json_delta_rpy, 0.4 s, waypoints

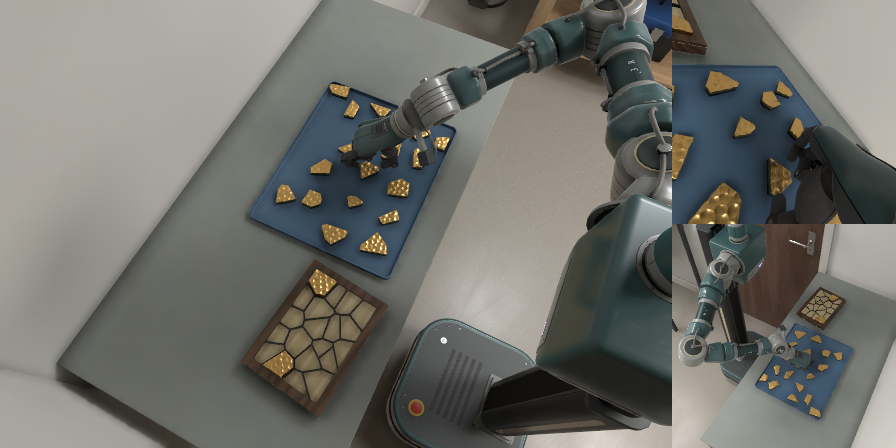R 475 -207 880, 0 0 -100, 89 46 0, 26, tips 16 18 106, 16 76 108, 6 43 74, -10 40 66, -22 39 60. Base. Camera 299 309 1759, 19 -38 -91, -89 -45 0

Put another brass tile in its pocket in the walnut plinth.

{"arm": {"position": {"x": -0.1, "y": 1.4, "z": -15.2}, "rotation": {"roll": 0.1, "pitch": 0.1, "yaw": 0.5}, "grip": 0.21, "thumb": {"thumb_x": 1.0, "thumb_y": 4.2, "thumb_z": 0.0}, "index": {"index_x": 1.0, "index_y": -5.3, "index_z": 0.0}, "middle": {"middle_x": 0.0, "middle_y": 0.0, "middle_z": 0.1}, "ring": {"ring_x": 0.0, "ring_y": 0.0, "ring_z": 0.1}, "little": {"little_x": 0.1, "little_y": 0.2, "little_z": -0.1}}, "base": {"forward": -0.1, "left": -0.1, "turn_left": 0.0}}
